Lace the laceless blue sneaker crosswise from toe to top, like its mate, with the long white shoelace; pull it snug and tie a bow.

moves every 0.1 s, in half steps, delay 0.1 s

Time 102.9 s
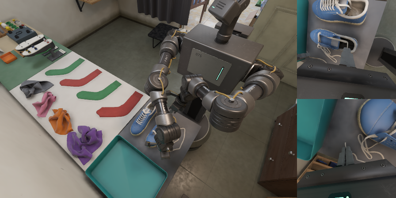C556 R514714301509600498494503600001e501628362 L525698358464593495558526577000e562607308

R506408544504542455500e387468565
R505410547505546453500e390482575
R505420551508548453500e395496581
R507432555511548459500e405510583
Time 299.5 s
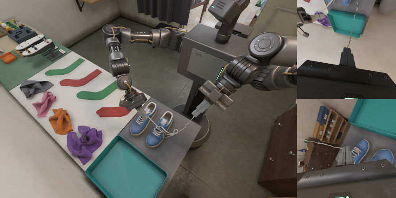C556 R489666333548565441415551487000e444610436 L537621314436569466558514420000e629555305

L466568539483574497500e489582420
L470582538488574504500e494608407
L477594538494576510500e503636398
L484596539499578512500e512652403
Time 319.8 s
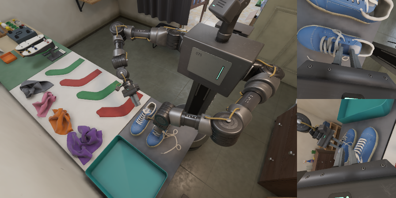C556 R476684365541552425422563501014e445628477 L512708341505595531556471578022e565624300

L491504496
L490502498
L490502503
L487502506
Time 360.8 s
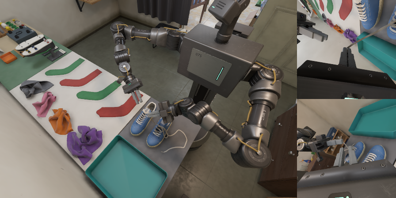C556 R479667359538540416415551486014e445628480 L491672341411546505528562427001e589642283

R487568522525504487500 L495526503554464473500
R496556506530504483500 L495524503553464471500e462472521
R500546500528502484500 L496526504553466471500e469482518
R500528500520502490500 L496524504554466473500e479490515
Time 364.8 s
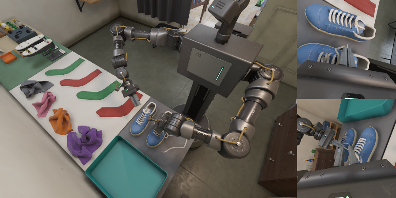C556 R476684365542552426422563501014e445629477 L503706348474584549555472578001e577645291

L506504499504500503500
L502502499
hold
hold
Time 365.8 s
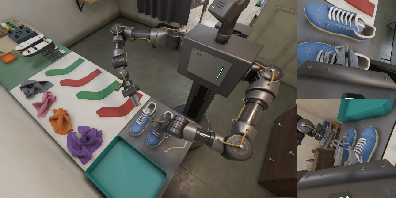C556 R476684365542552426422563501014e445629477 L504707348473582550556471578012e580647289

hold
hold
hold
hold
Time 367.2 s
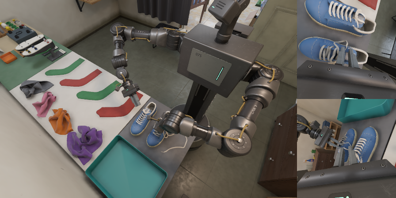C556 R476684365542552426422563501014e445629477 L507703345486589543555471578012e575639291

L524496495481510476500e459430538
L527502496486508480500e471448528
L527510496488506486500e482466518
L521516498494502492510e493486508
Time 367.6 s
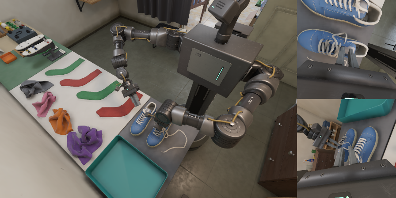C556 R476684365542552426422563501014e445630477 L512703344502594533556471578012e567626298

L513518500e499492503
L506520499e501500502
L499520494e498500505
L494512492e497500504
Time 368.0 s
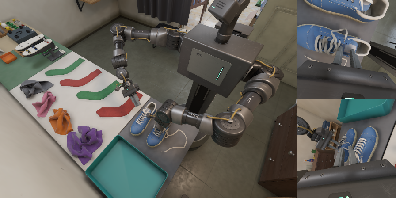C556 R476684365542552426422563501014e445629477 L514707344505595531555472578022e566624299

L492506493e496498509
L492506497
L489502501
L487502506
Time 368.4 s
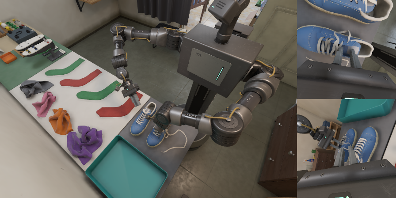C556 R476684365542552426422563501014e445629477 L513708343505595531555472578022e565624300

L487500509
L488500508
L492500506
hold
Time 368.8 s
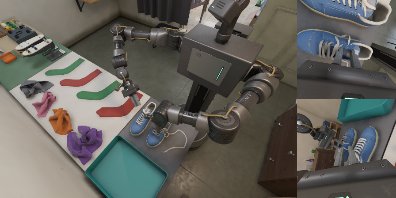C556 R476684365542552426422563501014e445629477 L510708344505595531555472578022e563624302

hold
hold
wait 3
L500500500500500500478
hold
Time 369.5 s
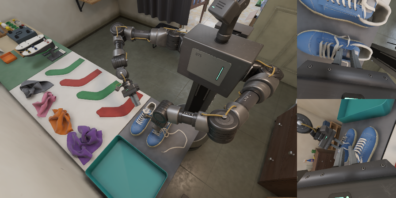C556 R476684365542552426422563501014e445629477 L510708345505595531555472578022e562624303

hold
hold
hold
hold
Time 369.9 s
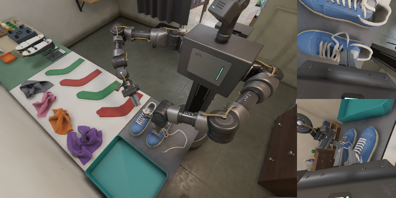C556 R476684365542552426422563501014e445629477 L510708345505595531555472578000e562624303

hold
L500500500
hold
L497500499
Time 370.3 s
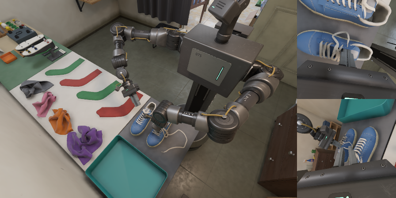C556 R476684365542552426422563501014e445629477 L510708345505595531555472578000e562624303

hold
hold
L499500498
hold
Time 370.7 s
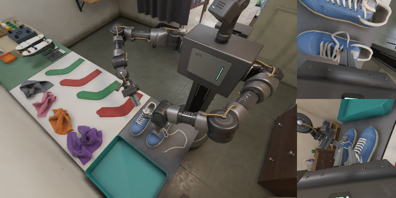C556 R476684365542552426422563501014e445629477 L509708345505595531555472578000e562624303

hold
L503500496
L506498495
L511498490
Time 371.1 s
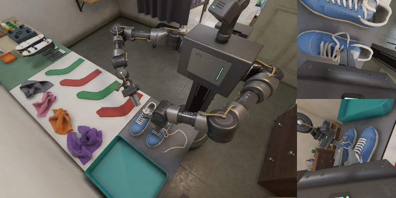C556 R476684365542552426422563501014e445629477 L509708344505595531555472578000e562624303

L514494488
L515488486
L516480487
R502500495503502501500 L518474496
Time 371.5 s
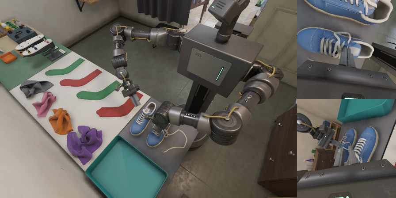C556 R476684365542552426422563501014e445629477 L512707342505595531555472578000e564623301

R504502485506506499500 L520472508
R507506470514510497500 L525470523
R509510451524516495500 L530474538
R513512428535522494500 L538478553
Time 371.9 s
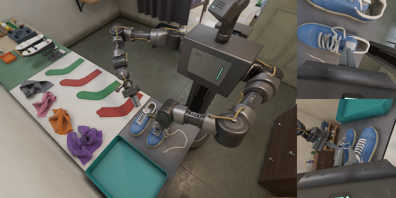C556 R476685362540555427423564506014e444629474 L516702343504595531555472578000e567621298

R516516411544528494500 L540482558498500501500e504490496
R520518401548532494500 L539486556494502505500
R521518398550534493500 L535488552488502513500
R525520398547532492500e529450320 L531494545485500519500
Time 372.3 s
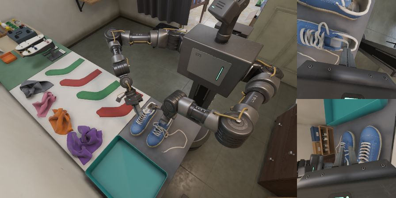C556 R479688346531572438429561536014e441623448 L523698354503596529556474579000e568619297

R533522405541528493500 L526496538480500523500
R548528413534522496500 L522500531477500525500
R564532421525516496500 L520500530476500528500e473468536
R576538433513510498500 L520500530474500529500e462456555
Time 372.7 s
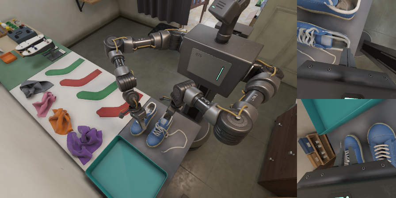C556 R486692328525586455442550564014e448616415 L528698362489598517559493581000e566616300

R586540439506504499500 L519498529476500528500e459442570
R593542445 L517498525479500524500e458448577
R594544446501502502500 L514500520483500520500e464452576
R585546451504506503500 L512500514487500515500e470460566
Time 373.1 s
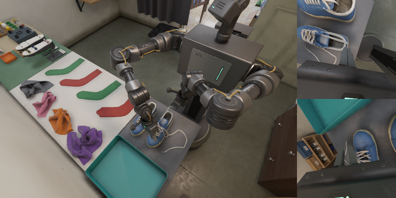C556 R502700315524589461445546570014e459620395 L531698367471596501557517580000e559607312

R568546457512512505500 L508500507491500509500e480470550
R549546469521518507500 L504500504e489486528
R531548478530526510500 Le497494508
R513550487538532514500
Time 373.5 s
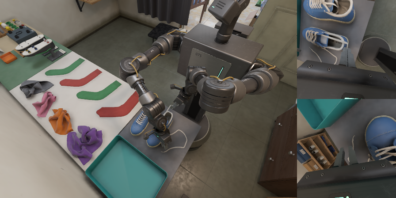C556 R516709307519592466449539577014e472624380 L533698369464593494556526579000e554601322

R504550494541534515500
R498542496538532514500
R497534499532528511500
R499524498522520509500
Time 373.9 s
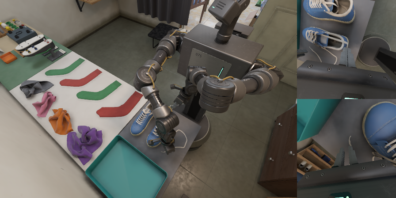C556 R517719305505599488465513593014e492628366 L533698369464593494556526579000e554600322

R500516500514514506500
hold
hold
R498500501501500502500
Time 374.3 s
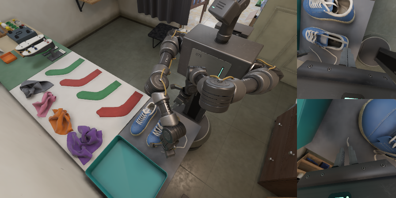C556 R517722305501600500474501597014e504631361 L533698369465593494556526579000e554600322

hold
hold
R498502501500502500503
R496504502500504500500
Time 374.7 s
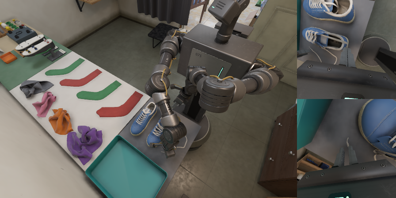C556 R517722305500600500475500597014e504631361 L533698369465593494556526579000e554600322

R495506503500508500500
R492508502500510500500
R492510502500510500500
R493514504500510500500
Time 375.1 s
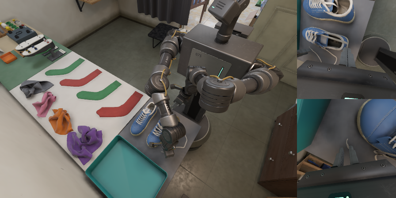C556 R516723305500600500479500598017e504632361 L533698369465593494556526579000e554600322

R496520502
R498524501
R500524500
R500520500
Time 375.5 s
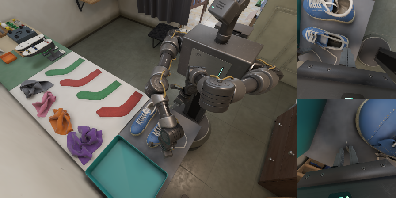C556 R515727305500600500483500599017e504635361 L533698369465593494556526579000e554600322

R500516500
R500510500500500500483
hold
R500504500
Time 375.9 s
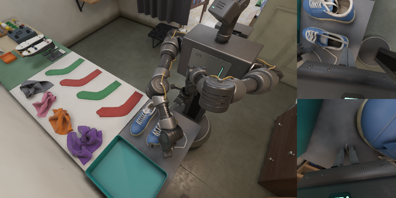C556 R515730305500600500483500599017e504637361 L533698369465593494556526579000e554600322

hold
R501504502500500500500
hold
hold
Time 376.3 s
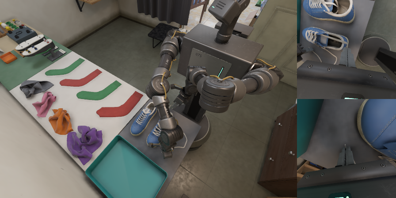C556 R515730305500600500483500599001e504637361 L533698369464593494556526579000e554600322

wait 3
R501496502
R500486500
R499470498
R500456500499502498500
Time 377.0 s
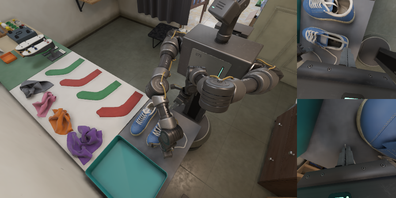C556 R515729305500600500483500599001e504636361 L533698369465593494556526579000e554601322

R505442506500506496500
R507430514501510488500
R512424523502518481500e445446523
R516422532503524474500e426446535
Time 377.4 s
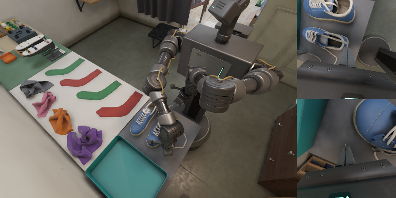C556 R516719306503600500487501599001e499629362 L533698369464593494556526579000e554600322

R522418545501532466500e408460553
R526418552503536461500e398478564
R526418556504540458500
R524422557505542457500
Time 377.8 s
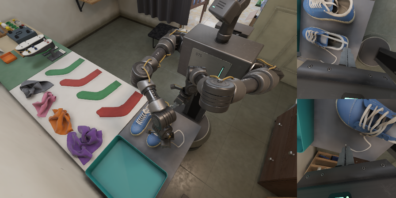C556 R520703314523597497507501600001e483621372 L533698369464593494556526579000e554600322

R521426559506544459500
R516436559510546462500
R512450559513546464500
R506468553515544468500
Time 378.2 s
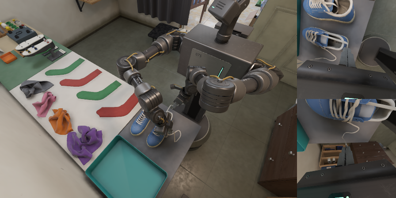C556 R524689325545589491534492594001e465624387 L533698369464593494556526579000e554600322

R503492541516534474500
R500512527513526482500
R496528511511516490500
R496536500509508496500
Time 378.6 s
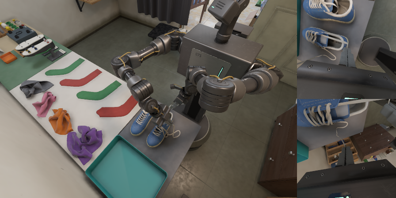C556 R524686333558581486553476581001e457632398 L533698369465593494556526579000e554600322

R496534496
R498526496
R499514498
R500506500
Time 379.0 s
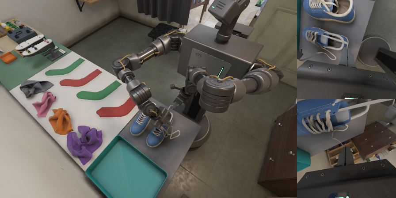C556 R523692333559580488555471578001e457637398 L533698369465593494556526579000e554600322

hold
hold
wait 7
R497514499
R497528499
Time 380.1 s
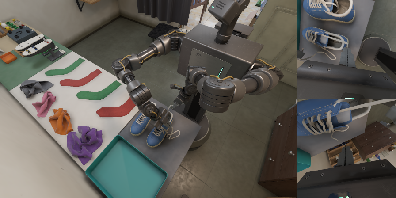C556 R523693333559580488555472578001e457637398 L533698369465593494556526579000e554600322

R497536499
R496536500
R496534502
R496530504
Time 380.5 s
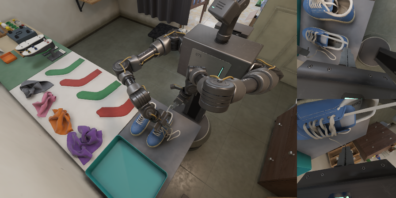C556 R523698333559580488555471578001e457641398 L533698369465593494556526579000e554600322

R497518504
hold
hold
hold
